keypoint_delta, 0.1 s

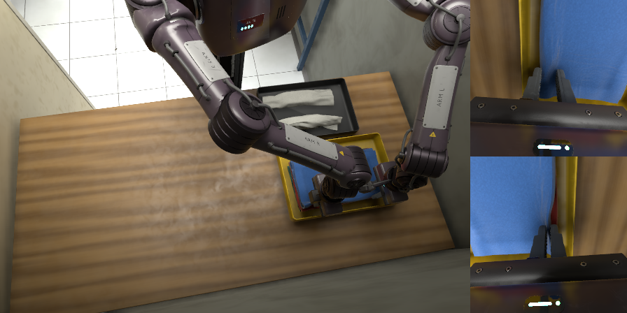R 277 942 188, 0 100 0, 17 0 -98, 6. L 457 941 221, 0 100 0, -17 0 98, 22. Base. Camera 1012, 3 94 33, 100 -3 0

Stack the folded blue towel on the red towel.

R500500500496500519503500480 L500500500499500505500500496 B500500500
